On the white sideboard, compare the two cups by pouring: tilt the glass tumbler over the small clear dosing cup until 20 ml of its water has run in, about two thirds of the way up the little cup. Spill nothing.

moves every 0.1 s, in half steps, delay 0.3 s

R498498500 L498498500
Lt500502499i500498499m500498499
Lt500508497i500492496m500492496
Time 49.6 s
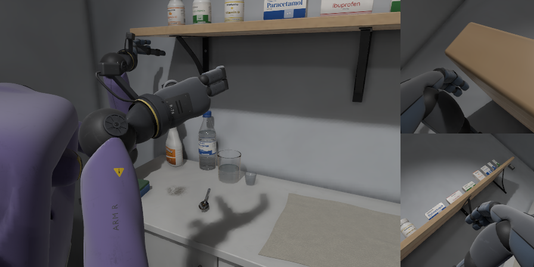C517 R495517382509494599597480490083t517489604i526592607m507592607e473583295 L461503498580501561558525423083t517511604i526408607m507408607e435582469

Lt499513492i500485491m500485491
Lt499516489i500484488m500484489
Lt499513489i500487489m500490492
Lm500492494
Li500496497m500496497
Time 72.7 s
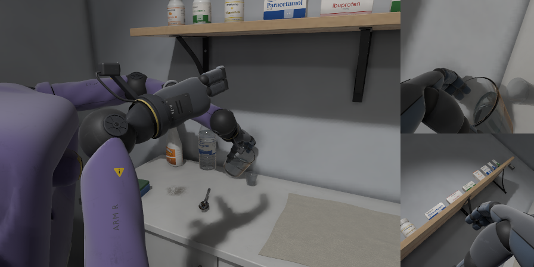C517 R495517382509494599597480490083t517489604i526592607m507592607e473583295 L529587475490590543425521437071t517504606i526417607m507417607e448529474

L476496496486492483500
L477496492485490485500
L477496490485488485500
L475498488487488485500
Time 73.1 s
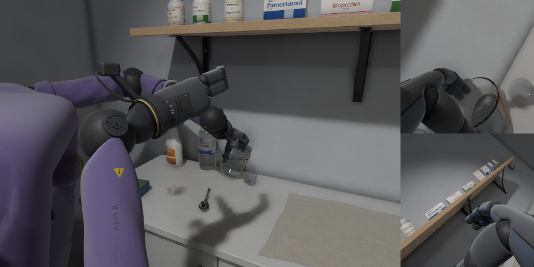C517 R495517382509494599597480490083t517489604i526592607m507592607e473583295 L524587475500595532432523431069t516503606i526418607m507418607e444527480

L475500488487488485500
L475500486485488485500
L477502488485488485500
L477504486485490485500
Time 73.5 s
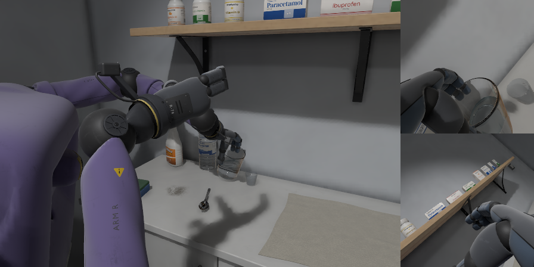C517 R495517382509494599597480490083t517489604i526592607m507592607e473583295 L520587472509597522441523423069t516503606i526418607m507418607e440527485

L477506488485490487500
L481504490485490489500
L485504493487492491500
L488506495491496491500
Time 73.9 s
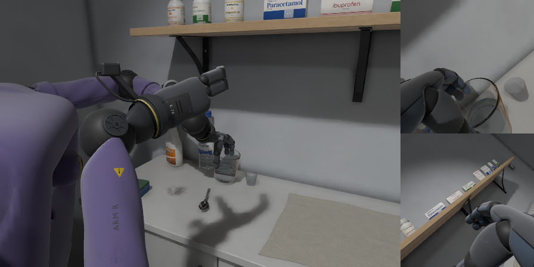C517 R495517382509494599597480490083t517489604i526592607m507592607e473583295 L516589469518598512450520416069t515503606i526418607m507418607e437530489

L492506497493498493500
L496504498
L496502498e504500496
L498502500e505496494
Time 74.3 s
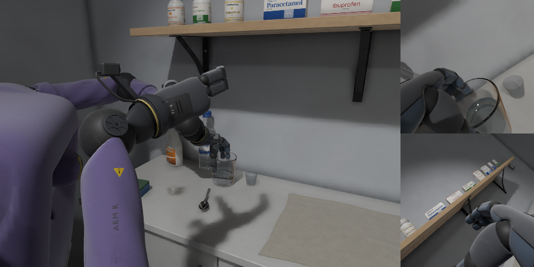C517 R495517382509494599597480490083t517489604i526592607m507592607e473583295 L514591468524597506455516412069t515503606i526418607m507418607e435532492

L498502500e504504496
Lt503480502e504506496
L498500498500500500500
hold
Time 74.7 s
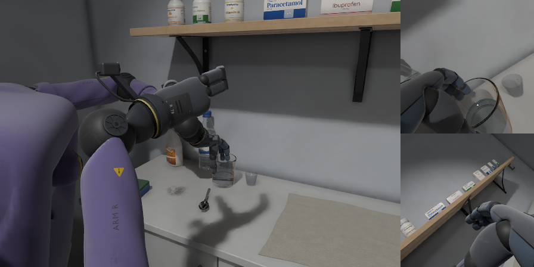C517 R495517382509494599597480490083t517489604i526592607m507592607e473583295 L514592468524597505455516412069t515503606i526418607m507418607e435532492

hold
L498502500t502485502i499517499m500508499
Lt501495501i500506500m500503500
Lt500501500i500499500m500499500
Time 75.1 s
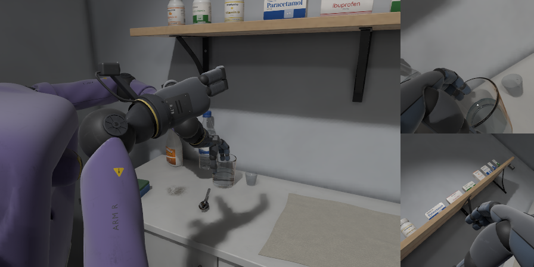C517 R495517382509494599597480490083t517489604i526592607m507592607e473583295 L514592468525597505455516412069t516503606i526418607m507418607e435532492

Lt500503500i500497500m500497500
Lt500504499i500495500m500495500
Lt501512495i500483495m500485496
L498498500t501515492i500482493m500487495
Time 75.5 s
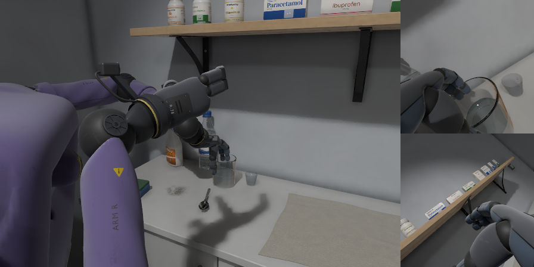C517 R495517382509494599597480490083t517489604i526592607m507592607e473583295 L514592468524597505455516412076t515507605i526415607m507415607e435532492

Li500488495
Lt501503498i500497498m500497498
Lt502498501
Lt502498501
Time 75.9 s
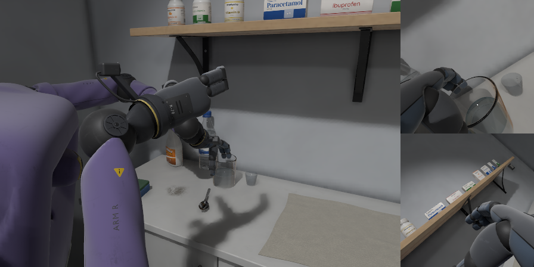C517 R495517382509494599597480490083t517489604i526592607m507592607e473583295 L514593468524597505455516412083t516521599i526400602m507400602e435532492

hold
Lt500499500
L496496500498500496500
L492494501495498491500t499500500
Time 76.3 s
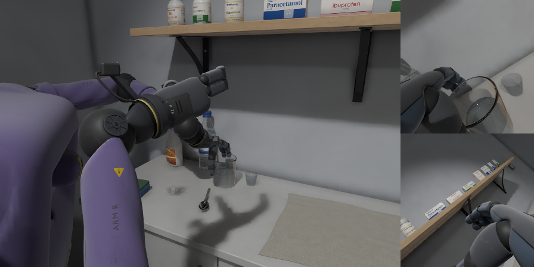C517 R495517382509494599597480490083t517489604i526592607m507592607e473583295 L514593468524597505455516412083t518520599i526400602m507400602e435532492

L488494503489498485500t499500500
L486494503488498481500
L484496504484498476500
L485498505481498472500
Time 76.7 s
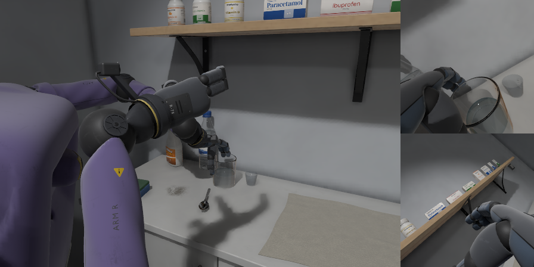C517 R495517382509494599597480490083t517489604i526592607m507592607e473583295 L513592468530595501457515411083t517519599i526400602m507400602e433533494

L488502503479498468500
L490506501479498468500e470522521
L494510499479498470500
L498512498479498470500
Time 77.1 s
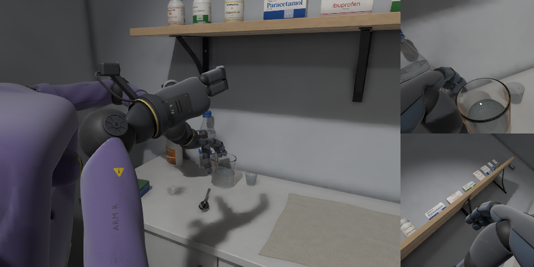C517 R495517382509494599597480490083t517489604i526592607m507592607e473583295 L511592469549587489461511409083t517519600i526400602m507400602e425537500

L502516496479498468500
L504518496479498468500e479556506
L506516497482498474500e482562500
L508516497486498479500e488556495
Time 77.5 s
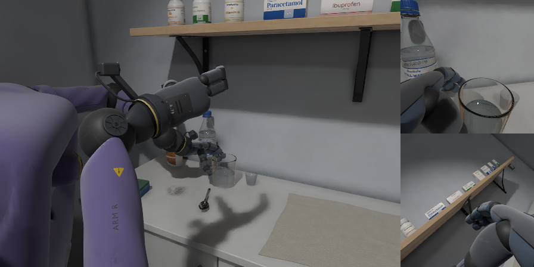C517 R495517382509494599597480490083t517489604i526592607m507592607e473583295 L511595468567570478464505407083t517519600i526400602m507400602e419543504

L515514493491498487500e499544490
L517514492e507536487
L513506495500500498500
hold
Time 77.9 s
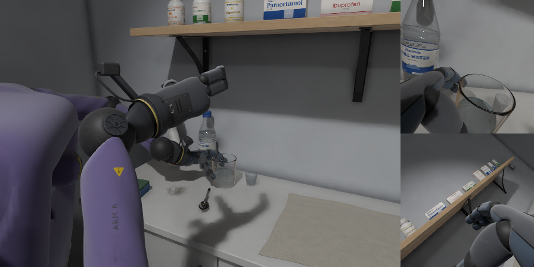C517 R495517382509494599597480490083t517489604i526592607m507592607e473583295 L514598467577557472466500406083t517519600i526400602m507400602e416555503

L498496498
hold
hold
hold
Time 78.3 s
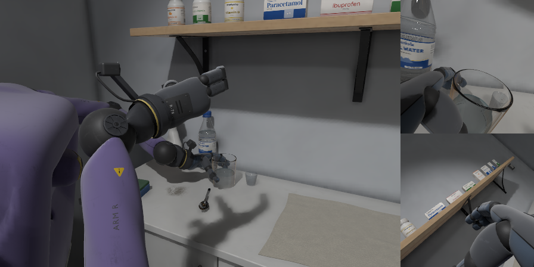C517 R495517382509494599597480490083t517489604i526592607m507592607e473583295 L515599467578556472466500406083t517519600i526400602m507400602e417557502

L498498498
hold
hold
hold
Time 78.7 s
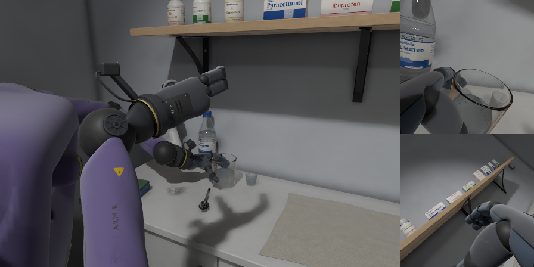C517 R495517382509494599597480490083t517489604i526592607m507592607e473583295 L515600466578556472466500406083t517519600i526400602m507400602e417557502

Lt500496502i500505503m500505503
hold
Lt500497502i500505503m500505503
Li500505503m500505503
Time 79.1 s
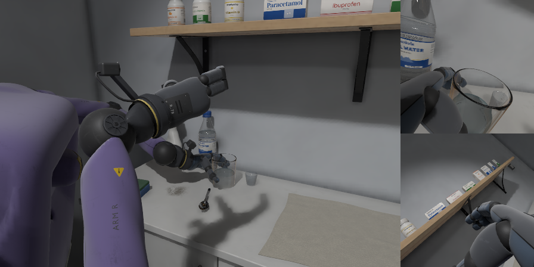C517 R495517382509494599597480490083t517489604i526592607m507592607e473583295 L515600466578556472466500406083t517518600i526401602m507401602e417557502

Lt500499501i500505502m500505502
Lt500501500i500505501m500505501
Lt500503498i500505500m500505500
Li500505500m500505500
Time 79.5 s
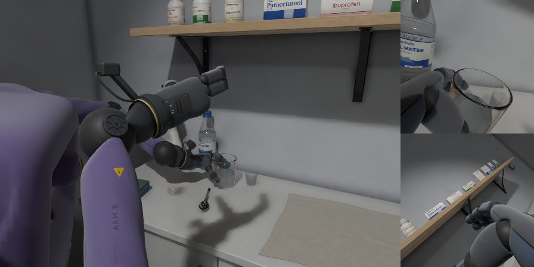C517 R495517382509494599597480490083t517489604i526592607m507592607e473583295 L515600466578556472466500406083t517515602i526408606m507408606e417557502

Li500505500m500505500
Li500505500m500505500
Li500505500m500505500
Li500501500m500505500
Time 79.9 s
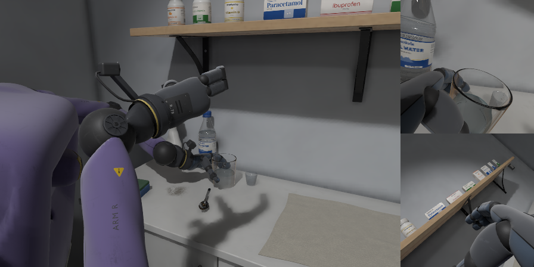C517 R495517382509494599597480490083t517489604i526592607m507592607e473583295 L515600466578556472466500406083t517518600i526414606m507414606e417557502

L498496498i500499500m500506500
hold
hold
Lm500505500
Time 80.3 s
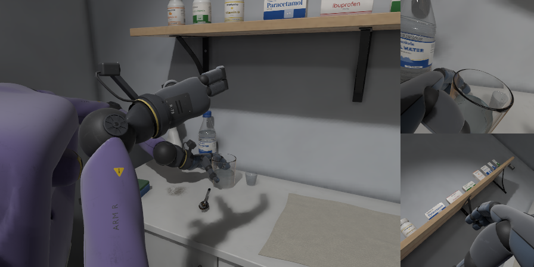C517 R495517382509494599597480490083t517489604i526592607m507592607e473583295 L515600466578556472466500406083t517518600i526417606m507417606e417557502

hold
hold
Lm500501500
Lt500494502i500505500m500503500
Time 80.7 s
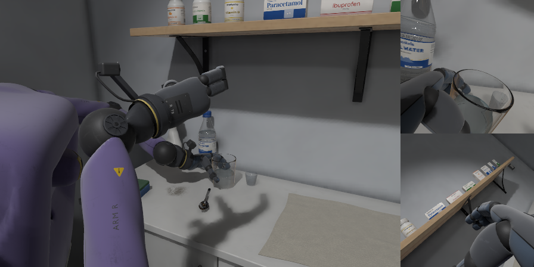C517 R495517382509494599597480490083t517489604i526592607m507592607e473583295 L515600466578556472466500406083t517518600i526418606m507418606e417557502

Lt500485505i500512500m500507500
Lt500477506i500519499m500510500
Lt500478504i500517498m500508500
Lt500478503i500518497m500509499
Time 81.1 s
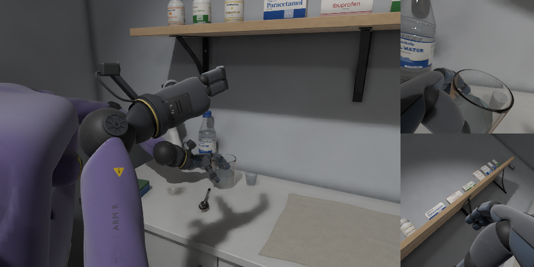C517 R495517382509494599597480490083t517489604i526592607m507592607e473583295 L515600466578556472466500406076t517512602i526421606m507421606e417557502

Lt501477503i500519497m500510499
Lt501472504i500525495m500516498
hold
Lt501471503
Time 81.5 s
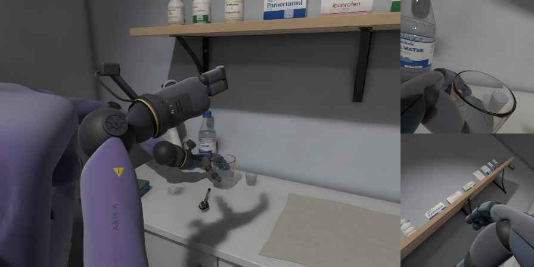C517 R495517382509494599597480490083t517489604i526592607m507592607e473583295 L515600466578556471466500406068t517507605i526424607m507424607e417557502

hold
L500492500
L500482498
L500466500e496502502
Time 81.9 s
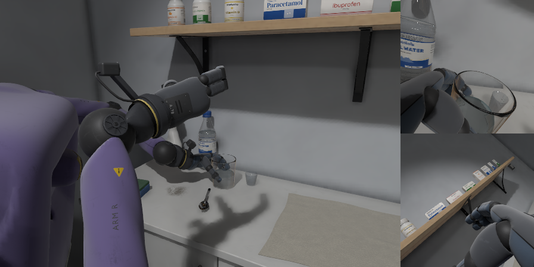C517 R495517382509494599597480490083t517489604i526592607m507592607e473583295 L515599466578556471466500406068t516507605i526423607m507423607e417557502

L498452500t504472503m500517498e494500503
L500446504502500502500
L505442509505502509500
L511450513510502517500
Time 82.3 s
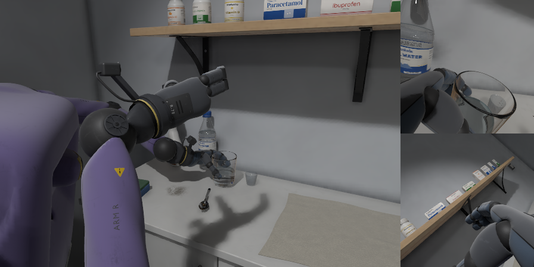C517 R495517382509494599597480490083t517489604i526592607m507592607e473583295 L515594466578556472466500406068t515507605i526423607m507423607e416557503

L513466515516502524500
L515478513517504528500
L513486513517504528500
L513490513517502528500t505472503e534468483
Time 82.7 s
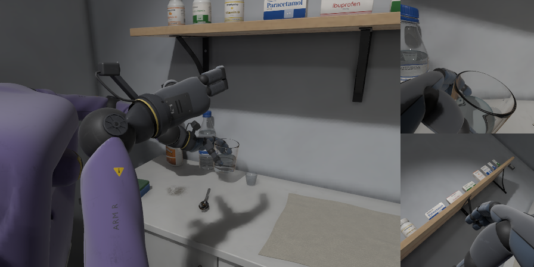C517 R495517382509494599597480490083t517489604i526592607m507592607e473583295 L518586469570567475464503407068t515507605i526423607m507423607e418551503

L511496513517500528500
L511498511517502528500
L511504509517502530500
L509506509517502528500
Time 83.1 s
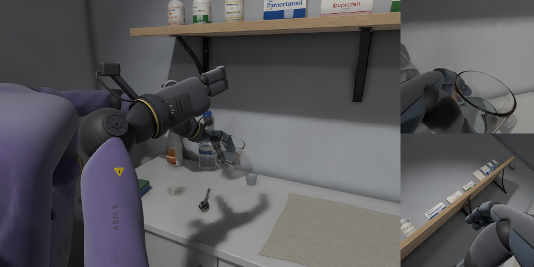C517 R495517382509494599597480490083t517489604i526592607m507592607e473583295 L521585473554583484462507408068t517507605i526423607m507423607e425544500

L507508507517500528500
L506510505516500526500
L504508500514500521500
L502510500512500517500
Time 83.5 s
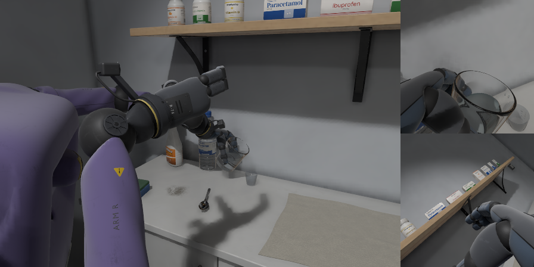C517 R495517382509494599597480490083t517489604i526592607m507592607e473583295 L523588475534594495459510409068t517507605i526423607m507423607e432542495

L500508500511500515500t502473503i500525495
L500504500507502513500
L500502500505500509500
L498500498504500504500
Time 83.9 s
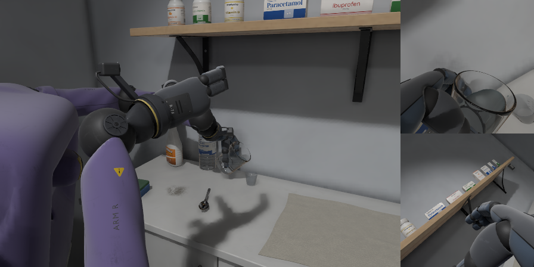C517 R495517382509494599597480490083t517489604i526592607m507592607e473583295 L523591476520598504457513411068t518507605i526423607m507423607e437541490

hold
hold
hold
hold
